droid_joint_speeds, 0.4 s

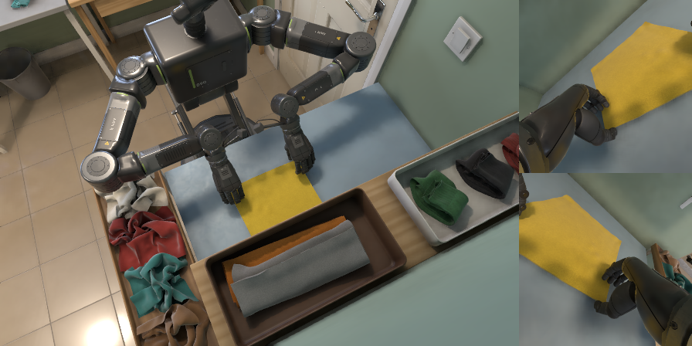R joints 99 38 -97 129 -135 87 -86, 458 -97 24, 7 -1 -100, 100 -1 7, 45, tips 15 17 125, 21 77 125, 4 77 125, -13 78 122, -28 80 110. L joints 97 45 -96 129 44 -82 88, 469 128 24, 7 0 -100, -100 1 -7, 45, tips 15 -17 124, 21 -76 126, 4 -77 125, -13 -77 122, -28 -79 109. Torso joints 192. Base. Camera 844 -173 1043, -36 16 -92, 46 89 -3

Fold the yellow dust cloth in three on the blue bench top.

[-0.03, 0.00, -0.03, -0.01, -0.05, -0.02, 0.01, 0.54, 0.000, 0.000, 0.000, 0.000, 0.000, 0.000, 0.000, 0.000, 0.000, 0.000, 0.000, 0.000, 0.000, 0.000, 0.000, -0.04, 0.00, -0.02, -0.01, -0.06, 0.01, 0.02, 0.54, 0.000, 0.000, 0.000, 0.000, 0.000, 0.000, 0.000, 0.000, 0.000, 0.000, 0.000, 0.000, 0.000, 0.000, 0.000, 0.000, 0.000, 0.000, 0.000]
